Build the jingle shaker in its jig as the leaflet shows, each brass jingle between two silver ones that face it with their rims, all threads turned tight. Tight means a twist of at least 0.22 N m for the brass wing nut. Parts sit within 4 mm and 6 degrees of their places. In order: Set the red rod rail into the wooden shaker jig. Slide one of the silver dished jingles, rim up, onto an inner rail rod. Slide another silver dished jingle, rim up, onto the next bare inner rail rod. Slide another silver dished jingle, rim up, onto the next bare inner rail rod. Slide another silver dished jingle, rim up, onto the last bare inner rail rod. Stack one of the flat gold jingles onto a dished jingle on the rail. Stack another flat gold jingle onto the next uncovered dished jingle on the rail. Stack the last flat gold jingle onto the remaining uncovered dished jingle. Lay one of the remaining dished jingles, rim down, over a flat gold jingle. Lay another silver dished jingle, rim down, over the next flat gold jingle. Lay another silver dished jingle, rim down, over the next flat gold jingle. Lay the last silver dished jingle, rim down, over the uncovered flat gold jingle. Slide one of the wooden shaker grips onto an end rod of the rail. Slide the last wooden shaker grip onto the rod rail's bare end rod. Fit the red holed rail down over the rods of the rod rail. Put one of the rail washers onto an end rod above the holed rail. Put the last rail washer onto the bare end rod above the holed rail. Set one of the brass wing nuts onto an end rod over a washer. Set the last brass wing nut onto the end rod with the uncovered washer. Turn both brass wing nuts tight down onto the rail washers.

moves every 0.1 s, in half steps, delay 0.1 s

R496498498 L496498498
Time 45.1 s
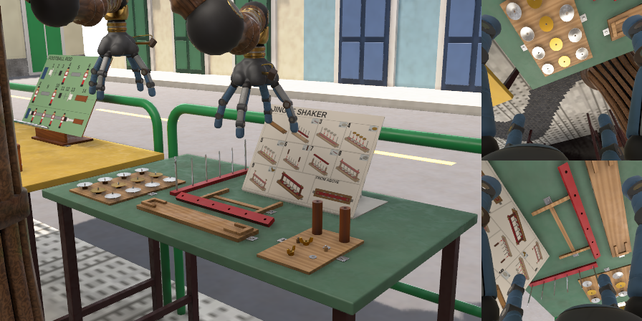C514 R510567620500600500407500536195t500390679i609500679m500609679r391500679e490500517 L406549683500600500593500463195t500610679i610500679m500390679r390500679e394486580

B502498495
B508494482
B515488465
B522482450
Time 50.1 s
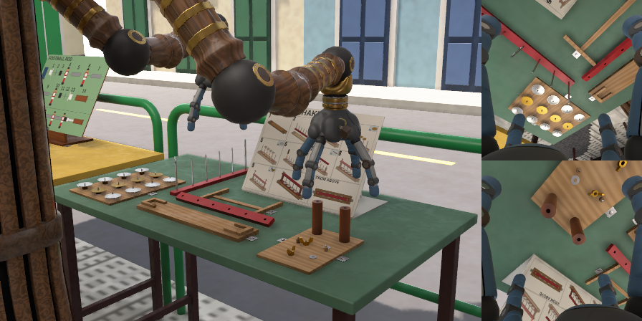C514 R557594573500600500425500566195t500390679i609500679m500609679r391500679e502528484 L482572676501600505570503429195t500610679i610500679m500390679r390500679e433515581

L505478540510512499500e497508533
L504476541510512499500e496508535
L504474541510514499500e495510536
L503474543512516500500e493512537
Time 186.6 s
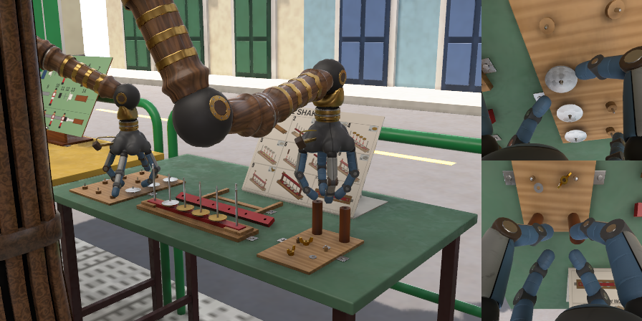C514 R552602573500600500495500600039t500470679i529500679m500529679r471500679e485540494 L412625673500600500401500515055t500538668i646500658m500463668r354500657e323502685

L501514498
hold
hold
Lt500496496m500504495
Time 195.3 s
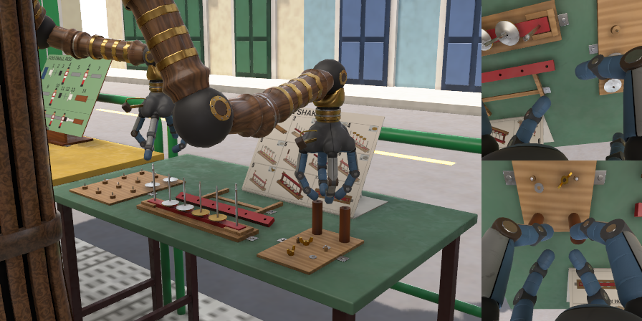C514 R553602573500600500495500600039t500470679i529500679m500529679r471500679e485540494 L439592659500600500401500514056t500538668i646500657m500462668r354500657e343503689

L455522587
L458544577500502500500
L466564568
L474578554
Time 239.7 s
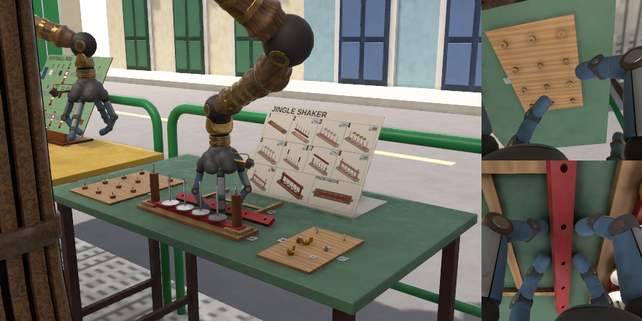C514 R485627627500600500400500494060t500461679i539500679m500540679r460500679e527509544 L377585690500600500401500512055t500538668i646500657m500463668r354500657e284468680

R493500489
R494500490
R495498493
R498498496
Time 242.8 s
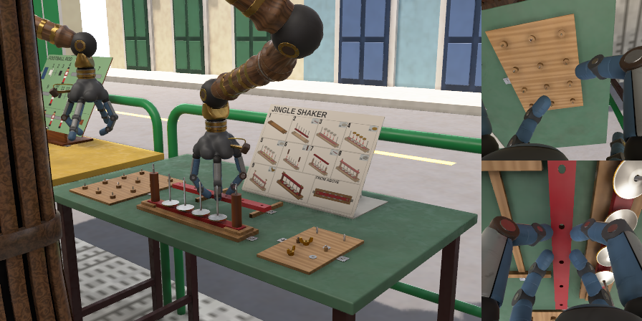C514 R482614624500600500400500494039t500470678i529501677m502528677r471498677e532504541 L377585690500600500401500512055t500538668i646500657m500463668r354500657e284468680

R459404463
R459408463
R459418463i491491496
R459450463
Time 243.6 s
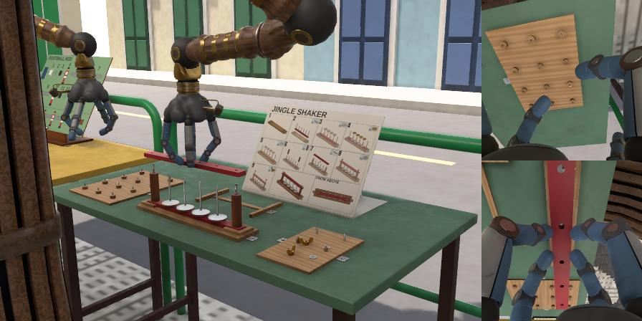C514 R466589610500600501400500494039t500470677i529501677m502529677r471499677e537498535 L377585690500600500401500512055t500538668i646500657m500463668r354500657e284468680

hold
hold
R499498497
Rm493493497
R501504498
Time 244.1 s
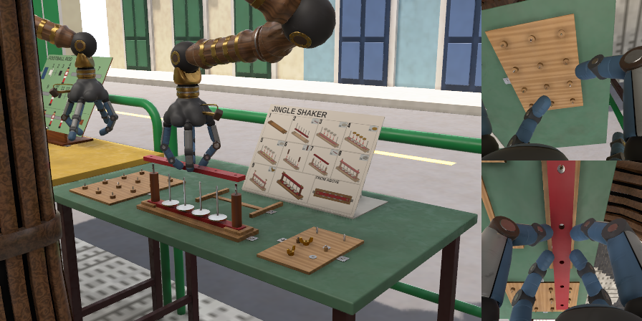C514 R466591610500600500400500494039t500470677i529501677m502529677r471499676e536499535 L377585690500600500401500512055t500538668i646500657m500463668r354500657e284468680

R504512498500502500500
R504514498
R501512498
R499510497
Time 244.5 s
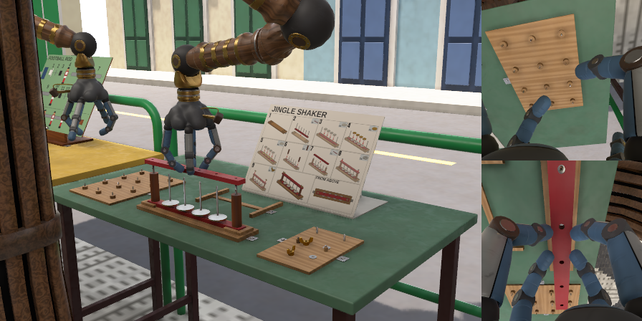C514 R467594610500600500400500495039t500470677i529501677m501529677r471499676e536500535 L377585690500600500401500512055t500538668i646500657m500463668r354500657e284468680

R499508497
Rt501508496m492494497
hold
R500498496
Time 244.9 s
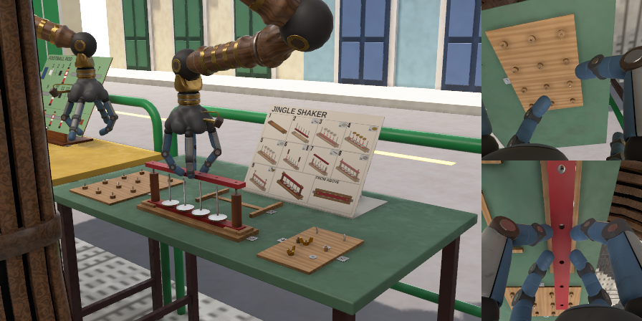C514 R466596610500600500400500494039t500470677i529501677m501529677r470499676e535501535 L377585690500600500401500512055t500538668i646500657m500463668r354500657e284468680

hold
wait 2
R499506497
R499512497t501508496m492493497r508507497
R499514497
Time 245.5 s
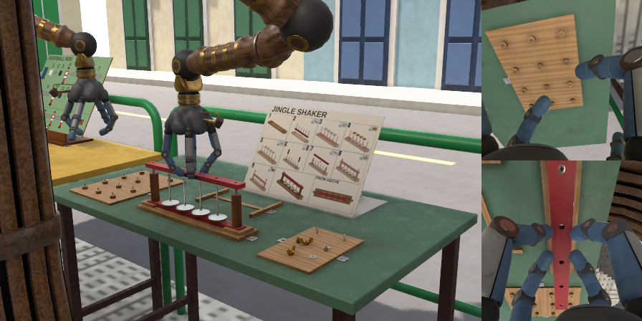C514 R466597610500600500400500495039t500470677i529501677m501529677r470499676e535501535 L377585690500600500401500512055t500538668i646500657m500463668r354500657e284468680

R501510498
R501510498
R501508498
hold
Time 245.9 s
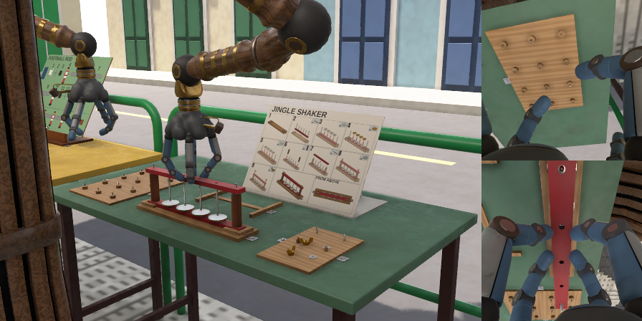C514 R466600610499600500400499495039t500470677i529501677m501529677r470499677e534502535 L377585690500600500401500512055t500538668i646500657m500463668r354500657e284468680

R500500496
hold
hold
R501500498t501506497i493496497m496495498r506504497
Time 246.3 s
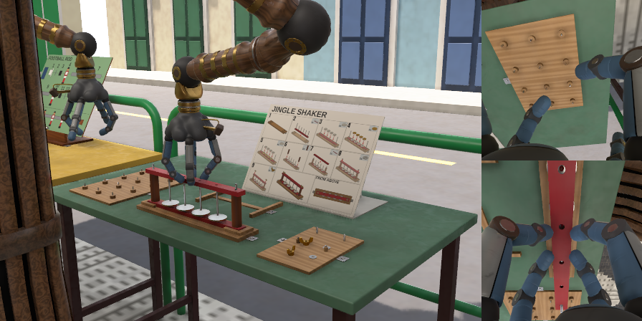C514 R466601610499600500400499495039t500470677i529501677m501529677r470499677e534503535 L377585690500600500401500512055t500538668i646500657m500463668r354500657e284468680

Rt500502499i498498499m498498499r502502499
Rt500499500i501500500m500501500r499500500
Rt500499500i501499500r498500500
Rt500498500i502499500m499502500r498501500
Rt500497500i502499500m499503500r497501500
Rt500495500i506499500m499506500r494501500
Rt500494501i508498501m499507501r494501501
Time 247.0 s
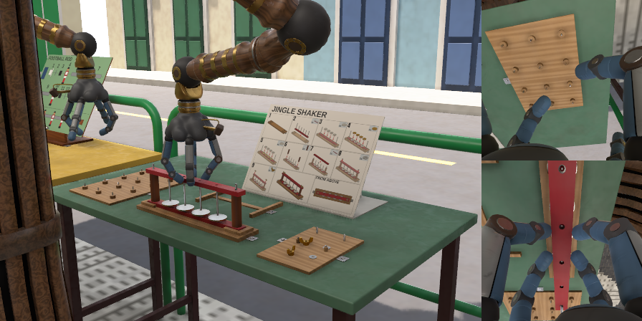C514 R466601610500600500400500494046t500466677i532502677m501532677r467499677e534503535 L377585690500600500401500512055t500538668i646500657m500463668r354500657e284468680

hold
Ri504499501m499504501r497500501
Rt500499501m499502501r498500501
hold
R499496497m500501501r499500501
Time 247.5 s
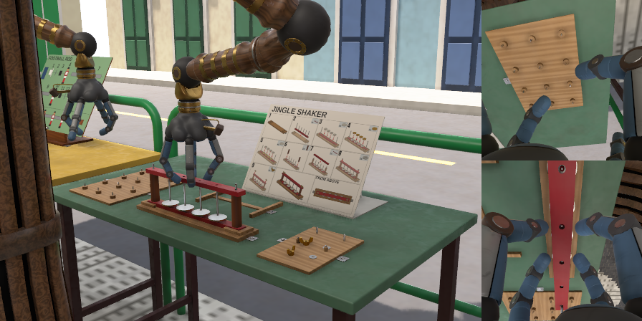C514 R466601610500600500400500495058t500461679i539500678m500539678r461500678e534503535 L377585690500600500401500512055t500538668i646500657m500463668r354500657e284468680

R499478497t500499500
R500456496
R502444497
R499446497
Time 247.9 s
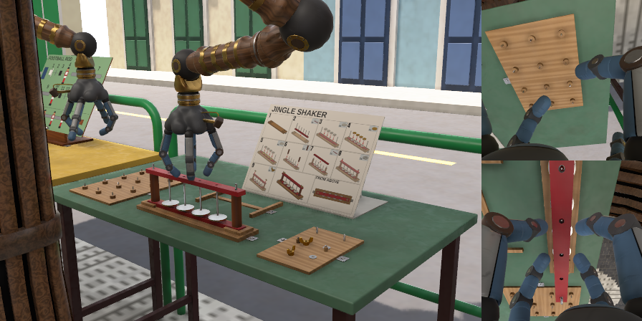C514 R467594610500600500400500495060t500460679i539500678m500540679r460500679e535501535 L377585690500600500401500512055t500538668i646500657m500463668r354500657e284468680

R499466497
R499488497
hold
hold
Ri502500501r499500500
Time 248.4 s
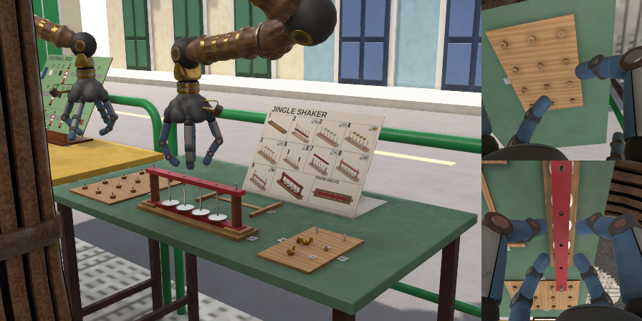C514 R466588610500600500400500495060t500460679i539500678m500540679r460500679e537498535 L377585690500600500401500512055t500538668i646500657m500463668r354500657e284468680

Rt500490503i517500505m500510503r485500504
Rt500468506i550500506m500532506r452500506
Rt500450504i579500493m500555503r421500494
Rt500448498i583500477m500557497r416500477
Rt500463494i555500475m500539494r443500475
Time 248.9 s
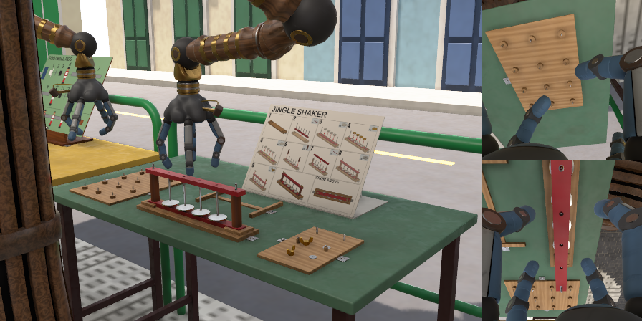C514 R466589610500600500400500495124t500428685i587500685m500571685r414500685e537498535 L377585690500600500401500512055t500538668i646500657m500463668r354500657e284468680

Rt500481495
Rt500492497i512500491r490500492
Rm500502499r495500495
Rt500499499
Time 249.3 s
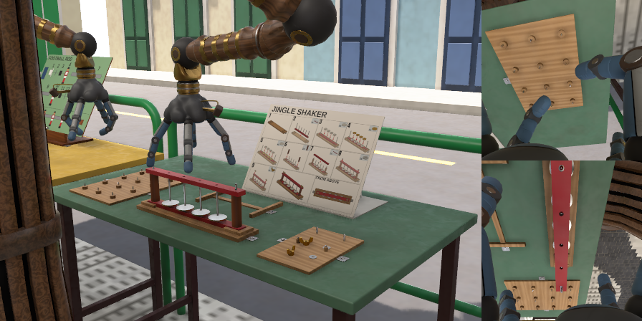C514 R466589610500600500400500495195t500391679i642500660m500609680r357500661e537498535 L377585690500600500401500512055t500538668i646500657m500463668r354500657e284468680

R502496497t500507500m500498499
R507490492t500514500m500492499
R517482487t500512500m500489500
R531484478t500509500m500488500
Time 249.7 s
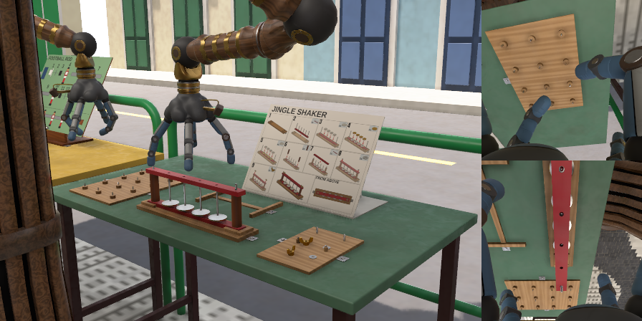C514 R467588610500600500400500495188t500398679i646500657m500606679r359500662e537498535 L377585690500600500401500512055t500538668i646500657m500463668r354500657e284468680

R544490467t500505500m500488500
R556496458t500504500m500489500
R562498455t500505500m500489500
R565498454t500506500m500488500
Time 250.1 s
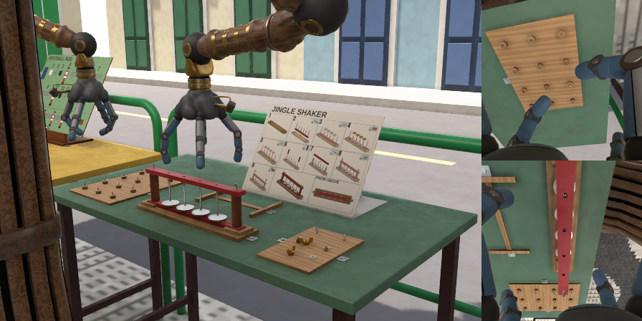C514 R476585604500600500400500494163t500408679i646500657m500590679r359500662e542492525 L377585690500600500401500512055t500538668i646500657m500463668r354500657e284468680

R566500453t500507500m500488500
R567500451t500508500m500488500
R567500451t500508500m500488500
R568504454t500508500m500488500
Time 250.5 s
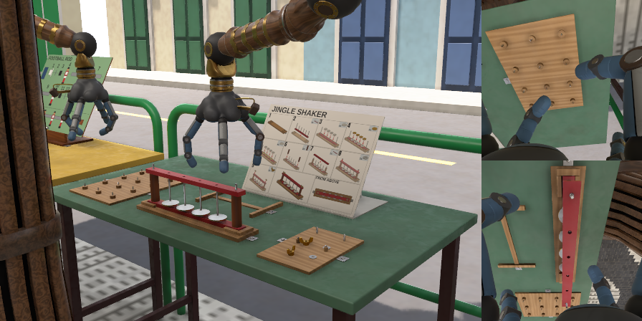C514 R491586594499600500400499494140t500416679i646500657m500576679r359500662e546484510 L377585690500600500401500512055t500538668i646500657m500463668r354500657e284468680

R568508454t500508500m500488500
R566514453t500508500m500488500
R563520453t500508500m500488500
R562526455t500511500m500488500
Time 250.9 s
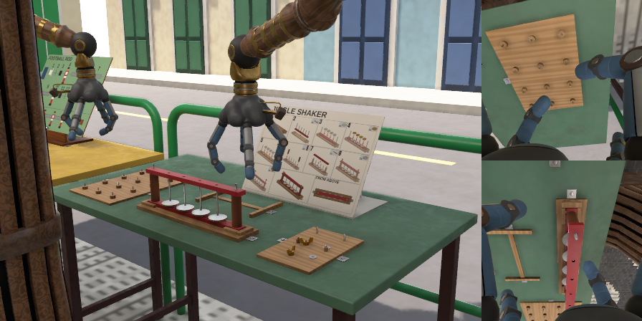C514 R506587584499600500400499494115t500427679i646500657m500561679r359500662e547477497 L377585690500600500401500512055t500538668i646500657m500463668r354500657e284468680

R562530457t500512500m500488499
R561534459t500512500m500488494
R558538459t500512500m500488490
R557542461t500513500m500489488
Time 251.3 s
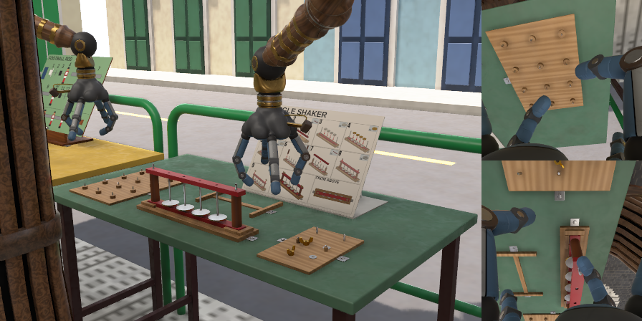C514 R519594575499600500400499494086t500441679i646500657m500546677r359500662e546473488 L377585690500600500401500512055t500538668i646500657m500463668r354500657e284468680

R556544458t500513496m500488490
R555542460t500513490m500488494
R555542460501500498500t500511488m500489497
R555544460t500511489e486518480
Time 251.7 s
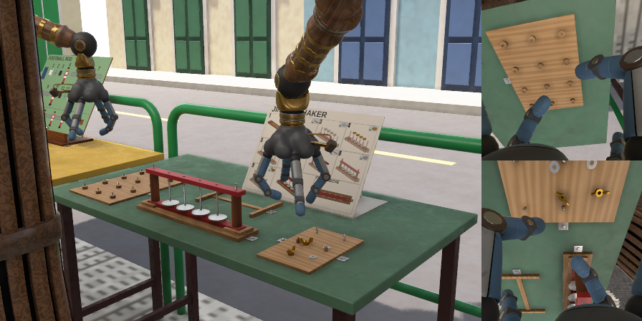C514 R532604567499600500400499494053t500458674i646500657m500531664r359500662e544473483 L378585690500600500401500512055t500538668i646500657m500463668r354500657e284468680

R554542462t500510493e473540471
R550540464t500508497e475536474
R548536465t500505499e487522490
R539530472t500504500e484526488
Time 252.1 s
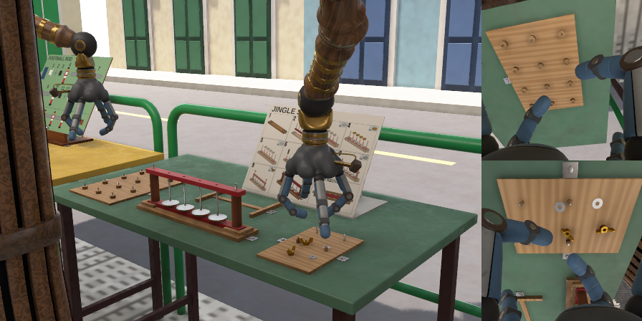C514 R544614559499600500400499494033t500471663i646500657m500524663r359500662e540479477 L378585689500600500401500512055t500538668i646500657m500463668r354500657e284468680

R528522479t500496501m500499499e477536484
R514512487t500502500m500499500r497500497e482526487
Rm500500501
Rt500504499m500500501r497500497
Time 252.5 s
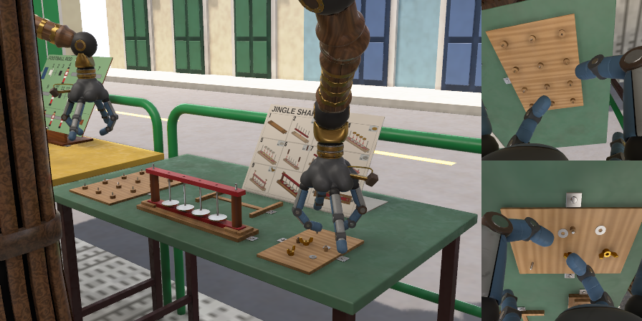C514 R551619555499600500400499494032t500472664i646500657m500523662r360500662e536484474 L378585689500600500401500512055t500538668i646500657m500463668r354500657e284468681

Rr494500494
Rr493500494
hold
Rr497500497
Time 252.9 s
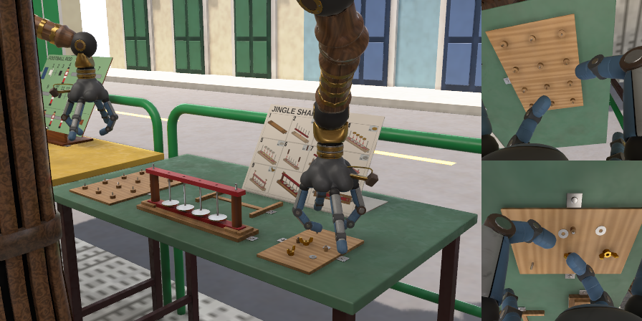C514 R551619555500600500400500494028t500476663i646500657m500524663r360500663e536484473 L378585690500600500401500512055t500538668i646500657m500463668r354500657e284468681

R498498499r497500497
Rr497500497
Rr497500497
Rr495500496
Rr497500497
R497510498r495500496
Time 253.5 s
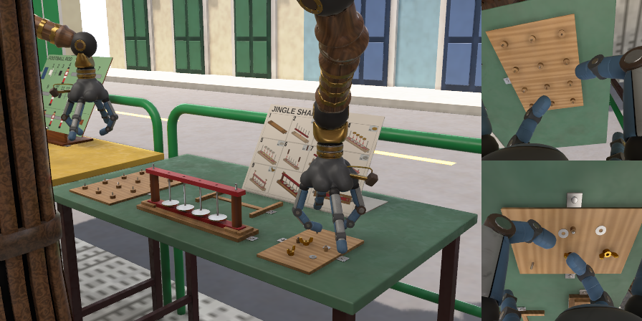C514 R551619555500600500400500494028t500476663i646500657m500524663r358500662e536484473 L378585689500600500401500512055t500538668i646500657m500463668r354500657e284468681

R496528500r495500496
R496540500
R497538498r498500498
R497532498
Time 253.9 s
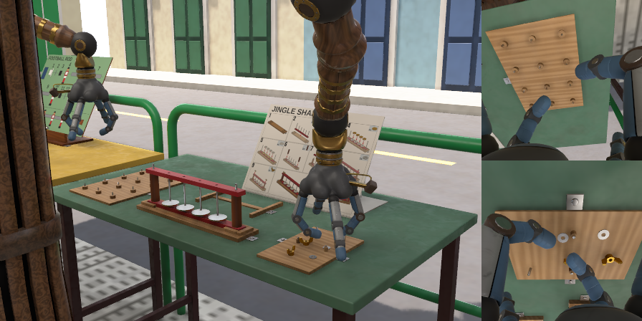C514 R551624555500600500400500494028t500476663i646500657m500524663r354500658e535487475 L378585689500600500401500512055t500538668i646500657m500463668r354500657e284468681

R498522499
R498514499
hold
hold
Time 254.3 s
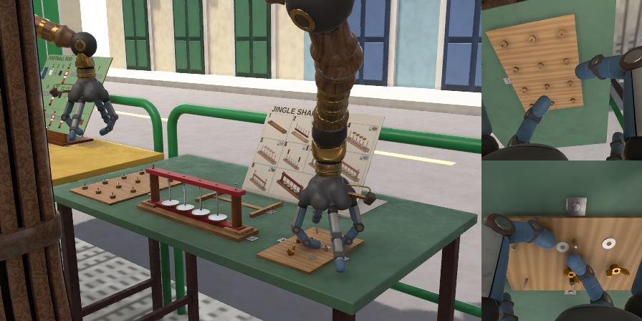C514 R550630555500600500400500494028t500476663i646500657m500523663r354500658e534491477 L378585690500600500401500512055t500538668i646500657m500463668r354500657e284468681

hold
Rm500501500
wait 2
R498498496
hold
R499500497
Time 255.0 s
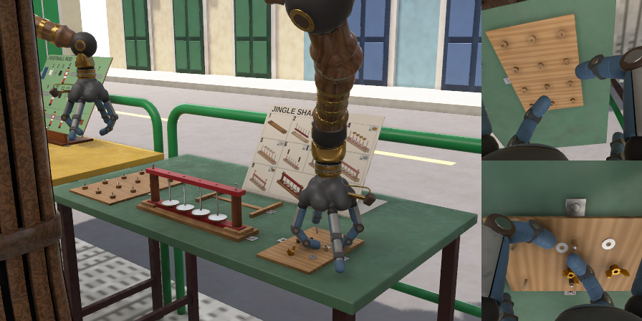C514 R550630554500600500400500494028t500476663i646500657m500524663r354500658e534491477 L378585690500600500401500512055t500538668i646500657m500463668r354500657e284468681

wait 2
Rt500503500m500497500
Rt500505500m500495500
Rm500495500
Rt500505500m500495500
Rt500505500m500495500
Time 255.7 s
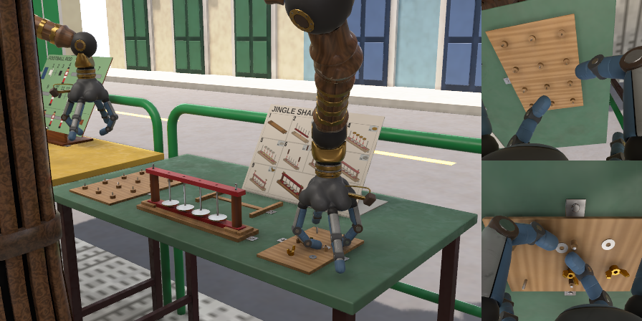C514 R550630554500600500400500494020t500480663i646500657m500520663r354500658e534491477 L378585690500600500401500512055t500538668i646500657m500463668r354500657e284468681

Rt500505500m500495500
Rt500505500m500495500
Rt500501500m500499500
Rt500502498i497500502m500496497r503500502
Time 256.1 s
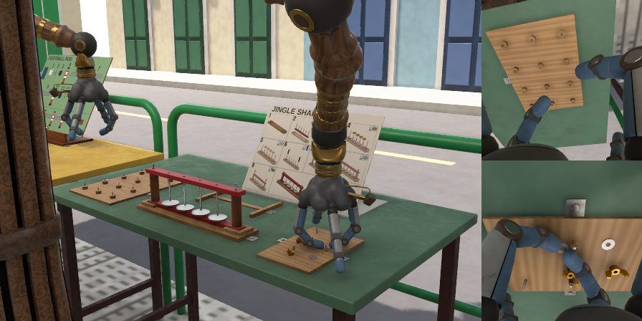C514 R550630554500600500400500494011t500485663i646500657m500516664r354500658e534491477 L378585690500600500401500512055t500538668i646500657m500463668r354500657e284468681

Rt500503496i493500506m500494495r507500506
Rt500503497i492500506m500495496r508500506
Rt500504497i492500506m500494496r508500506
Ri492500506r508500506
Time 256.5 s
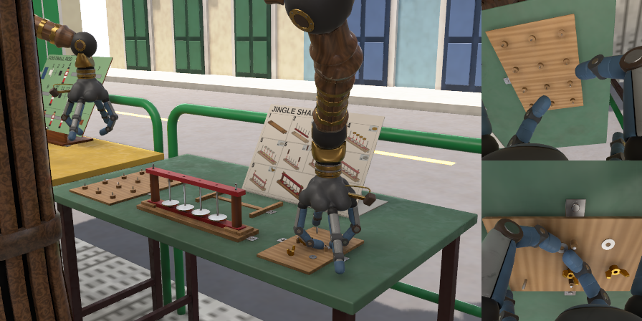C514 R550630554500600500400500494011t500485663i640500662m500516663r360500662e534491477 L378585690500600500401500512055t500538668i646500657m500463668r354500657e284468681

Ri492500505r508500505
Ri492500505r508500505
R499498497i492500505r508500505
R499492497i494500504r508500505
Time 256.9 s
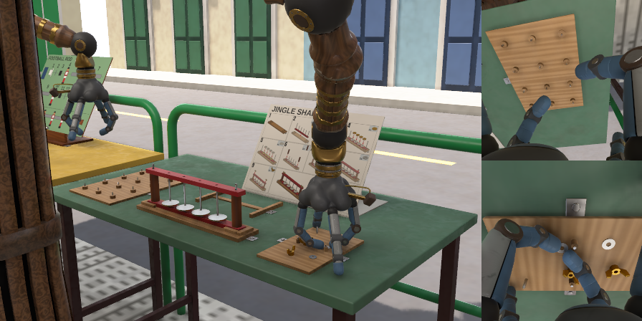C514 R550630555500600501400500494011t500485663i630500669m500516663r366500666e534491477 L377585690500600500401500512055t500538668i646500657m500463668r354500657e284468681

R498482499i494500504
R496470500i495500503r507500504
R490460506r506500504
R469448522
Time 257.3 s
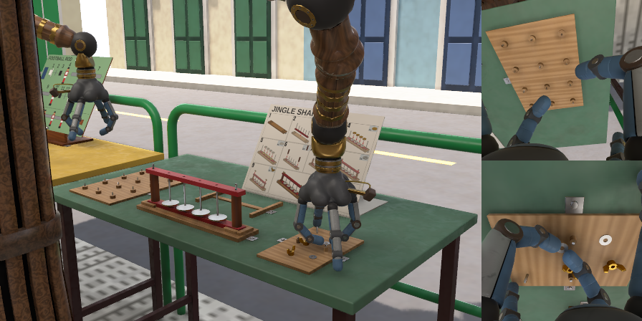C514 R550626554500600501400500494011t500485663i623500674m500516663r374500671e535489475 L378585690500600500401500512055t500538668i646500657m500463668r354500657e284468681

R446440538
R429440552
R422444557
R421448558t500504498r501500501
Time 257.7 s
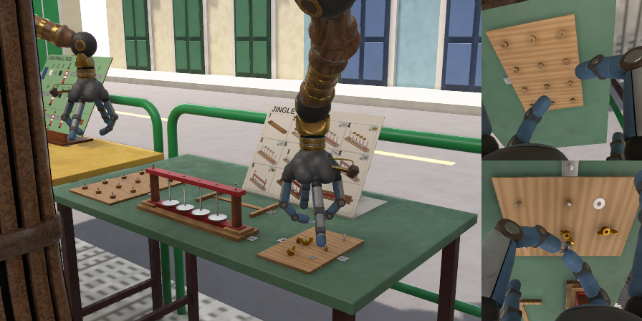C514 R540614562500600501400500494011t500485663i621500674m501515663r378500674e536485475 L378585689500600500401500512055t500538668i646500657m500463668r354500657e284468681

R421448558
R419448557
R420448556m498494496
R419448557r499500499
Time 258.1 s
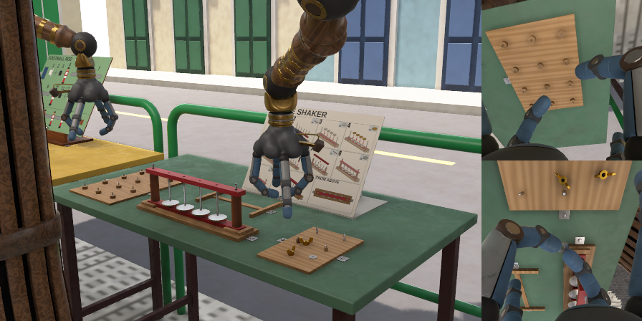C514 R523602575500600500400500495010t500485663i621500674m501515663r378500675e539486482 L378585690500600500401500512055t500538668i646500657m500463668r354500657e284468681

R421448558
R422450557
R419454557t500504497r501500500e502528570
R415462560e497536579
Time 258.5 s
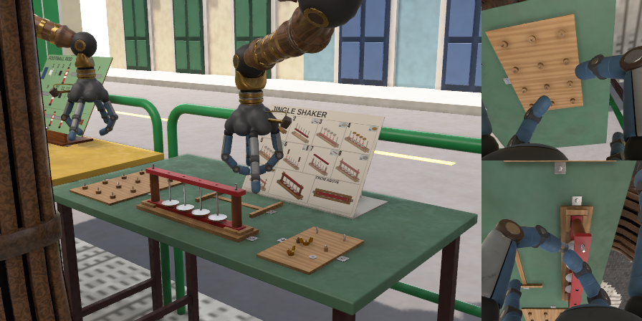C514 R505591587500600500400500495010t500485663i621500674m500515663r378500674e541489494 L377585690500600500401500512055t500538668i646500657m500463668r354500657e284468681

R414472562e492540587
R413486563e485542595
R410498564e475546596
R411508562
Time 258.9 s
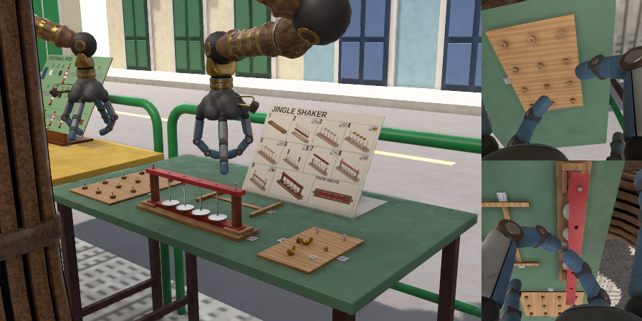C514 R486585601500600500400500494010t500485663i621500674m500515663r379500674e539498512 L377585690500600500401500512055t500538668i646500657m500463668r354500657e284468681

R412514561
R411514562
R411514562
R414514562
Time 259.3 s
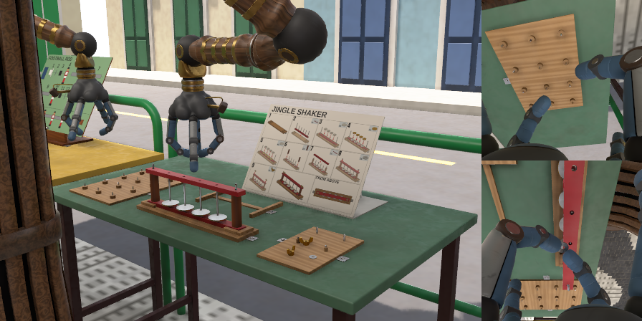C514 R467587615500600500400500494010t500485663i621500674m500515663r379500674e530508533 L377585690500600500401500512055t500538668i646500657m500463668r354500657e284468680

R414514562
R411514562
R415514560
R431510548
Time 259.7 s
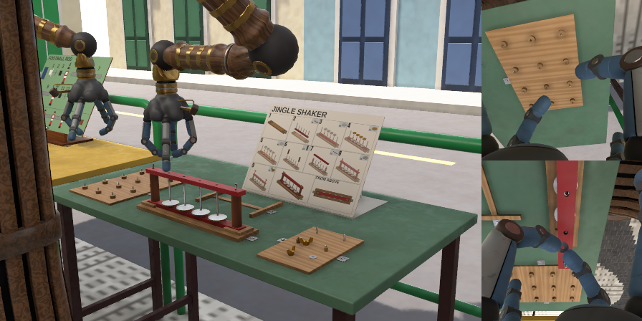C514 R447591629500600499400500495010t500485663i621500674m500515663r379500674e518515553 L377585690500600500401500512055t500538668i646500657m500463668r354500657e284468681

R450508536
R476502518
R494500503
Rm498495497
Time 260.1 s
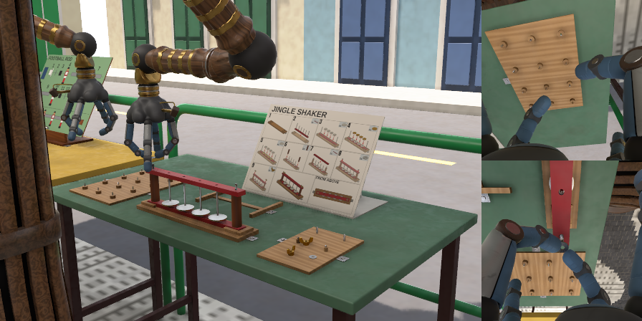C514 R435593638500600499400500494010t500485663i621500674m500515663r379500674e509517564 L377585690500600500401500512055t500538668i646500657m500463668r354500657e284468681

hold
hold
hold
hold
